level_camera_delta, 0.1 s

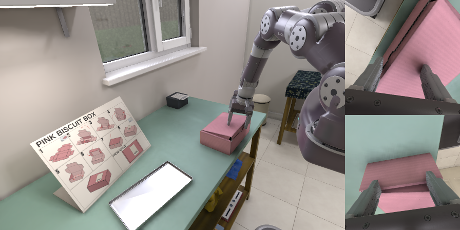R 327 512 918, -28 90 -33, 77 0 -64, 86. L 282 498 790, -12 99 7, -95 -13 27, 71. Base. Camera 600, -4 47 88, 100 8 0

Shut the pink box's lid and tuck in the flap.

R499508498500501498500 L501510500490499486500 B500500500
